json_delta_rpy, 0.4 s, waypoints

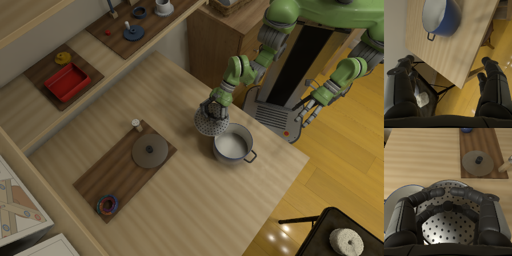R 519 -369 196, 66 -26 -71, -36 -93 1, 7, tips 18 -12 130, 18 11 131, -18 11 130, -18 -11 131. L 392 -4 198, 58 -41 -70, -75 7 -66, 126, tips 18 74 147, 18 -74 147, -18 -74 147, -18 74 147. Base. Camera 949 -269 1079, -38 -16 -91, -31 95 -4

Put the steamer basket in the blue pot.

{"right": {"position": {"x": 47.3, "y": 118.1, "z": -18.0}, "rotation": {"roll": -0.1, "pitch": 0.0, "yaw": 15.0}, "thumb": {"thumb_x": 0.0, "thumb_y": -0.4, "thumb_z": 0.0}, "index": {"index_x": 0.0, "index_y": 0.2, "index_z": -0.3}, "middle": {"middle_x": 0.0, "middle_y": -0.8, "middle_z": -0.8}, "ring": {"ring_x": 0.0, "ring_y": 1.0, "ring_z": -0.7}}, "left": {"position": {"x": 0.5, "y": 0.2, "z": -0.1}, "rotation": {"roll": 0.0, "pitch": 0.1, "yaw": 0.0}}, "base": {"forward": 0.2, "left": -0.1, "turn_left": 0.0}}
